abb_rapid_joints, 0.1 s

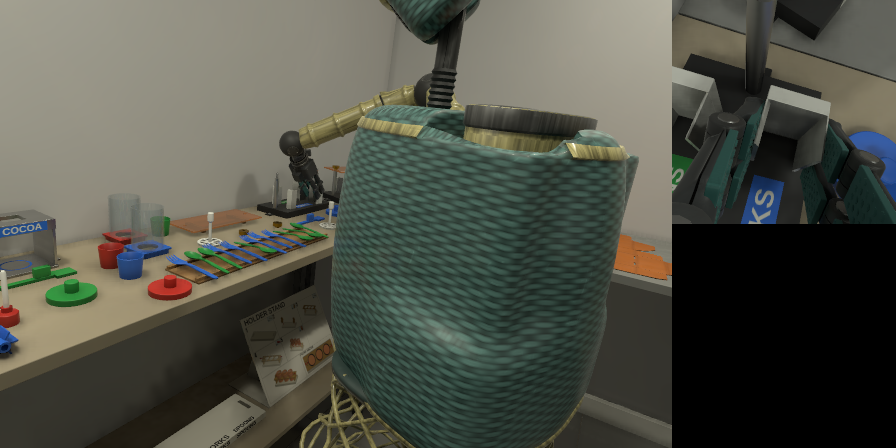R joints 123 33 43 97 -98 -85 128, 835 -344 71, 19 -62 -76, -95 -30 0, 39. Torso joints 539. Base. Camera -469 664 404, 73 -63 -26, -63 -77 10
MoveAbsJ [122.6,33.3,43.1,96.6,-98.1,-85.1,128.2], vmax, fine, tool0;
g_MoveTo 39.0;
Set_torso [539.0];
Set_base [0.0,0.0,0.0];

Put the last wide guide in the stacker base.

g_MoveTo 53.2;
